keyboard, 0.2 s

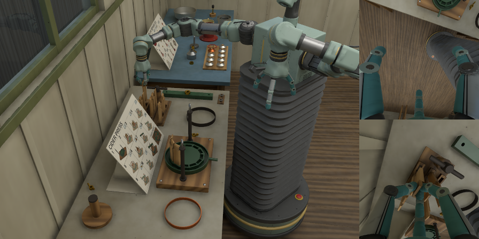R -231 1024 1743, -1 100 0, 99 1 -17, 2, tips 0 -13 146, 5 5 145, -5 5 144. L 332 714 1111, 0 100 0, -62 0 79, 142, tips 0 82 147, 71 -41 147, -71 -41 147. Base. Camera 1926, -1 60 80, 100 2 0

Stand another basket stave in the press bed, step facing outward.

R> r47 z22
